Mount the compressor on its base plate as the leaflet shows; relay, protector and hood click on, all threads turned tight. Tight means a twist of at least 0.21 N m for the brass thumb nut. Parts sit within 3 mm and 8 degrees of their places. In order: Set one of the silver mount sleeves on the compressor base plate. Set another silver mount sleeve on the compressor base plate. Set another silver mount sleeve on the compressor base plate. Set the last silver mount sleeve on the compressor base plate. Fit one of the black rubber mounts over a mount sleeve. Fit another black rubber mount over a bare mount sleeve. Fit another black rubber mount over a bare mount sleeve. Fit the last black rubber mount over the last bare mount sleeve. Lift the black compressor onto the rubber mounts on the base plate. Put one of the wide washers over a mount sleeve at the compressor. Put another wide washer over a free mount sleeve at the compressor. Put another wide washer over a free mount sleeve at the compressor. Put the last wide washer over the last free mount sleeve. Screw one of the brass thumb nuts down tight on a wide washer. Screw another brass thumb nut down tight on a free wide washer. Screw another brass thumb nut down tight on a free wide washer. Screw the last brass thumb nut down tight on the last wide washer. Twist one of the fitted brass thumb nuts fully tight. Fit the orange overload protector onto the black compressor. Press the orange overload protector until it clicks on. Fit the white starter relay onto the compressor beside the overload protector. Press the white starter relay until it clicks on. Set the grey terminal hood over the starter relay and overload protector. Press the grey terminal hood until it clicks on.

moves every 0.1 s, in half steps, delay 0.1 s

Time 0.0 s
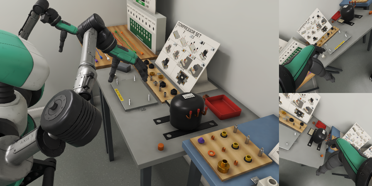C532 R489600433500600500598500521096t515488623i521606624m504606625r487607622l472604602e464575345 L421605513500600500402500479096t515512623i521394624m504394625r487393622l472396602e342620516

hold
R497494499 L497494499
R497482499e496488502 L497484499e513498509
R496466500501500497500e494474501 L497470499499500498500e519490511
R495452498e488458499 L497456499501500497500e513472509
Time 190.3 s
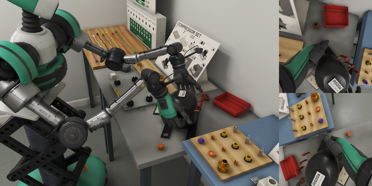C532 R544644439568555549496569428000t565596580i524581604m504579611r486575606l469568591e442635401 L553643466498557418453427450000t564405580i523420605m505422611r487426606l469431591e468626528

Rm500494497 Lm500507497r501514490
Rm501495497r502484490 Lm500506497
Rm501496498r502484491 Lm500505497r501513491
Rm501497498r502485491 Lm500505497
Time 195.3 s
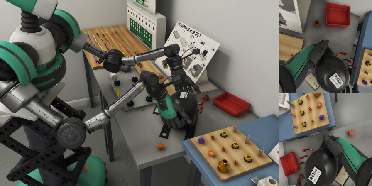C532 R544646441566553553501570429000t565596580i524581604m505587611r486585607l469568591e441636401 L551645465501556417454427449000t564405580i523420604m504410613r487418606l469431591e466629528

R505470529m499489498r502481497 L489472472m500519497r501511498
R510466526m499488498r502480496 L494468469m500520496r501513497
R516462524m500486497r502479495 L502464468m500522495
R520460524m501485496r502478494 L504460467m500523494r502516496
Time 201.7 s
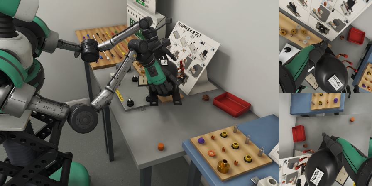C532 R530624474547553570522570432000t565596580i524581604m504584611r486580605l469568591e449625407 L530623500526557422471427437000t564404580i523420604m505416611r487421606l469431591e435616533

Lr503519490 B496495509
B497497507
Lm500518498 B498497505
hold
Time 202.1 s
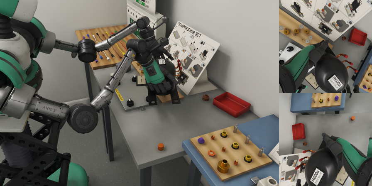C532 R528624476545553572523570433000t565596580i524581604m505584611r487580605l469568591e448625407 L527623502528557423473427437000t564405580i523420604m505416611r487421606l469431591e431617533

B499499502
Lr501519490 B499499503
B498497506
B497496508
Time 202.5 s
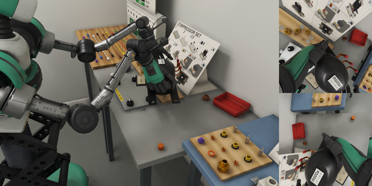C532 R528624477544553572524570433000t565596580i524581604m505584611r487580605l469568591e448625408 L527623503528557423474427437000t564405580i523420604m506416610r488421606l469431591e430617533

B495495511
B495494512
Rm500484496 B494493514
Lm499518499 B494492516
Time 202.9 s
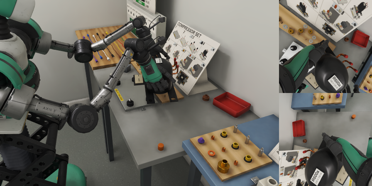C532 R525623479542553573526570434000t565596580i524581604m505584611r487580605l469568591e448625408 L523623505531557424475427436000t564405580i523420604m505416610r487421606l469431591e426617532

B494492517
Rr502478493 B494491517
Rm500484495 B493492517
B493492517
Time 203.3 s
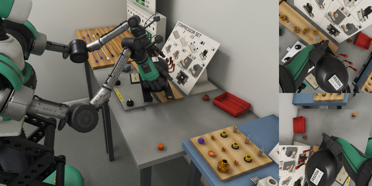C532 R521624483538553575529570435000t565596580i524581604m505584611r487580606l469568591e448625408 L519623509534557425479427435000t564405580i523420604m505416611r487421607l469431591e420616531

B494492516
B495492514
B495493513
Lr501519490 B495495511
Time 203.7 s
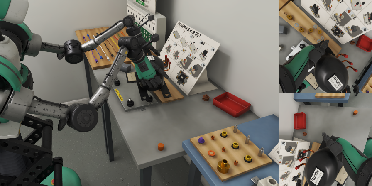C532 R518623486535553577532570437000t565596580i524581604m505584611r487580606l469568591e448625408 L514623512538557427481427434000t564405580i523420604m505416611r487421607l469431591e414617530

Rm499484495 B496496509
B497497507
Lm500518498 B499498505
hold
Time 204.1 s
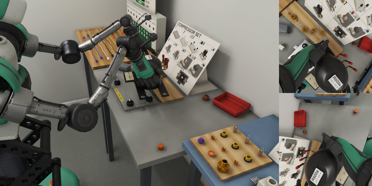C532 R515623488533553578534570437000t565596580i524581604m505584611r487580605l469568591e448625408 L511623514540557428483427433000t564405580i523420604m504415611r486421607l469431591e410617529

B500499501
B498498503
Rr502478492 B497497506
Rm500484494 B496496509
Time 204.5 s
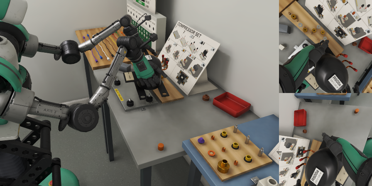C532 R515624489532554578534570438000t565596580i524581604m505584611r487580605l469568591e448625408 L510623515540557428484427433000t564405580i523420604m504415611r486421607l469431591e410617529

B496494511
B495493513
Lr503519490 B494493515
B494493516
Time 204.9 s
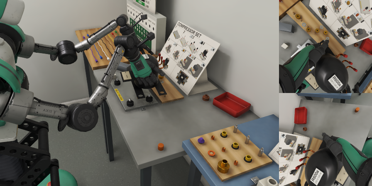C532 R512624491530553579536570439000t565596580i524581604m505584611r487580605l469568591e448625408 L506623517542557430486427433000t564405580i523420604m504415611r486421607l469431591e406616528

Lm501518498 B494492516
B494491517
Rr502478493 B493491517
B493492517
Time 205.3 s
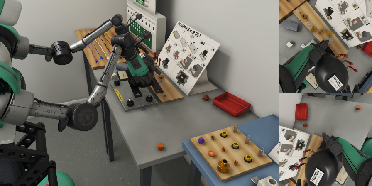C532 R508624494526553580539570441000t565596580i524581604m505584611r487580605l469568591e447625409 L501623520546557432489427432000t564404580i523420604m506416611r488421606l469431591e400617526

B494492516
B494493515
Rm500484495 Lr501519490 B495494513
R480464523508500498500 Lm499517499 B495495511
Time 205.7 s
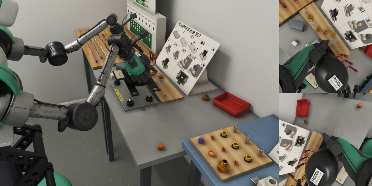C532 R503624497522553582542570443000t565596580i524581604m505584611r487580605l469568591e447625409 L495623522549557434492427432000t564405580i523420604m506416611r488421606l469431591e394616524

B497495509
B497496507
B498498504
B499499502
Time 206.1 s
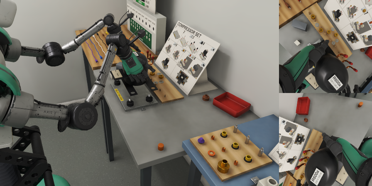C532 R501624499521554582543570443000t565596580i524581604m505584611r487580605l469568591e447624409 L492623523550557435494427431000t564404580i523420604m505415611r487421607l469431591e391616522

B499499503
B498497507
B496494511
B495493514
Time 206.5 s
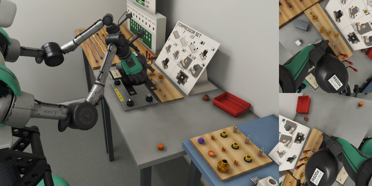C532 R500624500519554582544570444000t565596580i524581604m505584611r487580605l469568591e447624409 L491623524551557436495427431000t564405580i523420604m505415611r487421607l469431591e389617522

B494493513
Lr501520490 B496495510
hold
hold
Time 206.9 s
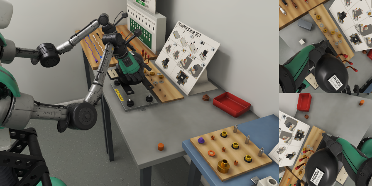C532 R496623501517554583546570445000t565596580i524581604m505584611r487580605l469568591e446624409 L486622525554557438497428431000t564404580i523420604m504415611r486421607l469431591e385617520

R480466523
hold
Rm500485495
hold
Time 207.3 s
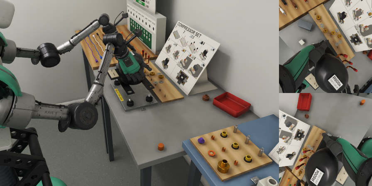C532 R497624501517554583545570445000t565596580i524581604m505584611r487580605l469568591e447625409 L487623526553557438497427431000t564405580i523420604m504415611r486421607l469431591e385617520

hold
Lm501517498
Rr502478494
hold
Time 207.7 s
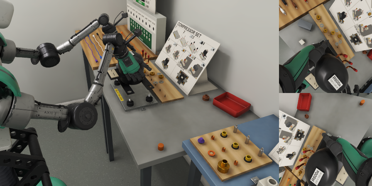C532 R497624501517554583545570445000t565596580i524581604m505584611r487580605l469568591e447625409 L487623525553557438497427431000t564405580i523420604m504415611r486421607l469431591e385617520

hold
Rm499484496 Lr502520490
R476466520 L504468463496504495500
R478470519r502478493 L506474462494504496500
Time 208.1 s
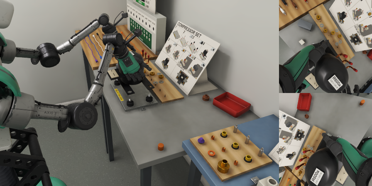C532 R497624501517554583545570445000t565596580i524581604m505584611r487580606l469568591e447625409 L487623525553557438497427431000t564405580i523420604m504416611r486421607l469431591e385617520

R478476519507500501500m500484495 L506480462
R480480518 L508484461494502496500
R478484519505500502500 L508486461494504496500
R480486518505500502500m500484494 L508488461493504499500
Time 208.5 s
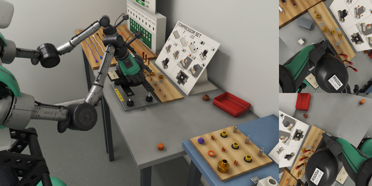C532 R497626501516555582545570444000t565596580i524581604m505585611r487580606l469568591e446625409 L487626525552557436498426432000t564405580i523420604m505416611r487421607l469431591e385617519

R478484519 L508488461
R480482518507500501500 L508486461494504496500
R478476519507500501500r502477492 L505480460494504496500
L505474460
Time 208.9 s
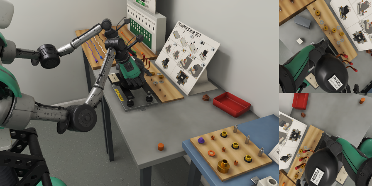C532 R497631500516557581543570443000t565596580i524581604m505585611r487580606l469568591e446626409 L488630525550556435498425434000t564405580i523420604m505416611r487421607l469431591e386618518

R477464522m499483494
hold
Rr502477491
R477466522 L504468463r502520490
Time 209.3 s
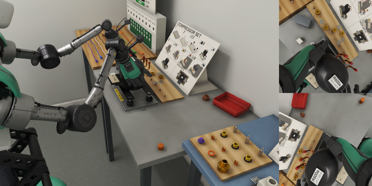C532 R497631500516557581543570442000t565596580i524581604m504585611r487580606l469568591e446626409 L488631525550556435498425434000t564405580i523420604m505415610r487421606l469431591e386618518

R477470522m500483493 L507472463m501517499
R477474522 L507476463
R477476522509502500500m500484494 L507478463
R477478522 L506478462
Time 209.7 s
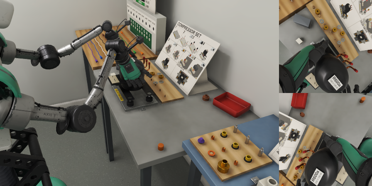C532 R497632500516557581543570443000t565596580i524581604m505584610r487579605l469568591e445627408 L488632525550556434498425434000t564404580i523420604m506416611r488421607l469431591e386618518

R477478522 L506478462m499516499
R479474521 L506476462
hold
R477464522m500484495r502478493
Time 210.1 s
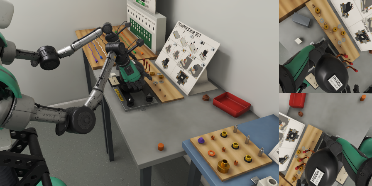C532 R497635500516557581542570442000t565596580i524581604m505584610r487579605l469568591e445628408 L488635525550556435498425434000t564405580i523420604m505415611r487421607l469431591e385619518

Rm500485495
hold
R477464522m500485496
R480466523 L506468462
R480470523r501479493 L506472462
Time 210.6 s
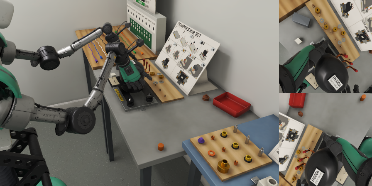C532 R497635500516557581542570442000t565596580i524581604m505584610r487579605l469568591e444628408 L488635525550556435498425434000t564405580i523420604m505415611r487421607l469431591e385620518

R478470524m499485496 L506474462
R477470522r501478493 L506474462
R477468522 L506472462
R490490494502500499500 L490488494502500499500r501520489l500501500
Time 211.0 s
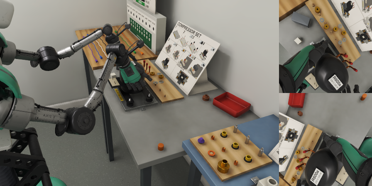C532 R498637500516557581542570442000t565596580i524581604m504584611r486580605l469568591e444629408 L488636525550556435498425434000t564405580i523420604m505415611r487421606l469431591e385620518

Rr502478493
R491480500502502499500m501487496r502481493
Rm501492497r502486493 Lr500504498
Rm501494497r502487493 Lm500513495r499489506
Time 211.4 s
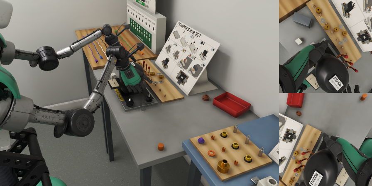C532 R498639499516558580542569442000t565596580i524581604m504577610r487573606l469568591e444630407 L487637525550557435499426433000t564405580i523420604m504417614r488440596l469432591e384620518

R491472504m500495498r502488493 L499486489r499487509l500499500
R492478502m500496498r501489493 L498492492m500512494r499489506
R496488500m500497498r501490493 L497500495m501511494r499488505
R501494493m500498499r501491494 L498506501m501510494r499489504
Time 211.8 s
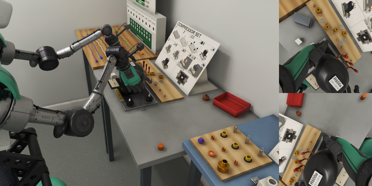C532 R498639499516557580542570442000t565596580i524581604m505577610r488573606l469568591e444630407 L487637526550557435499426433000t564405580i523420604m504419613r487427604l469431591e384620518

R505496487m500501500r501493495 L496506511m501508495r500491503
R507496477m500505502r500495496 L492500521m500504497r501500500
R509500472m500507502r499503501 L489498528m500500499r500504499
R511498468m500506501r499510505e517502470 L488496530m500492503
